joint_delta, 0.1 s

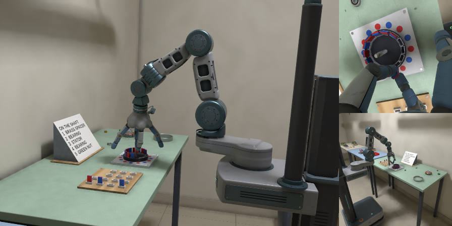R joints 16 -16 5 130 13 39 -127, 529 -109 84, 9 -18 -98, -46 87 -20, 2, tips 0 -10 158, 102 0 153, 0 11 158, -102 0 153. Torso joints 568. Base. Camera 106 1176 456, 22 -96 -16, -97 -23 5

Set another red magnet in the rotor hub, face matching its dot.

R500499518508497474508498t500506497i500500500m500490495r500500500 B500500500
